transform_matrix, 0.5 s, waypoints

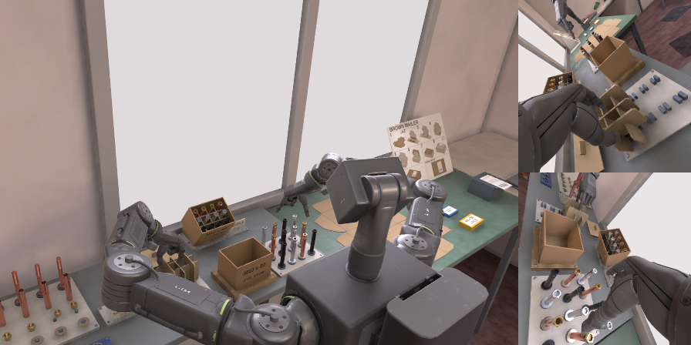R 526 -260 171, 0 0 -100, 71 70 0, 60, tips 13 -11 103, 13 88 104, 5 37 62, -9 34 56, -18 33 50. L 586 144 101, 0 2 -100, -3 100 2, 29, tips 12 -11 105, 12 -68 105, 6 -37 62, -9 -34 56, -18 -33 50. Base. Camera -349 621 952, 68 -57 -46, -61 -79 8
right matrix: -0.705 0.709 0.005 0.526 0.709 0.705 0.001 -0.260 -0.002 0.004 -1.000 0.171; gripper: 0.060; thumb: 0.013 -0.011 0.103; index: 0.013 0.088 0.104; middle: 0.005 0.037 0.062; ring: -0.009 0.034 0.056; little: -0.018 0.033 0.050
left matrix: -1.000 -0.026 0.003 0.586 -0.026 0.999 0.020 0.144 -0.003 0.020 -1.000 0.101; gripper: 0.029; thumb: 0.012 -0.011 0.105; index: 0.012 -0.068 0.105; middle: 0.006 -0.037 0.062; ring: -0.009 -0.034 0.056; little: -0.018 -0.033 0.050
base: 0.000 0.000 0.000

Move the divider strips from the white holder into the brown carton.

right matrix: -0.705 0.709 0.005 0.526 0.709 0.705 0.002 -0.260 -0.002 0.005 -1.000 0.171; thumb: 0.013 -0.010 0.103; index: 0.013 0.089 0.104; middle: 0.005 0.036 0.063; little: -0.018 0.033 0.051
left matrix: -1.000 0.008 0.005 0.586 0.008 0.997 0.081 0.139 -0.004 0.081 -0.997 0.101; thumb: 0.012 -0.012 0.105; index: 0.013 -0.068 0.105; middle: 0.005 -0.037 0.062; ring: -0.009 -0.034 0.055
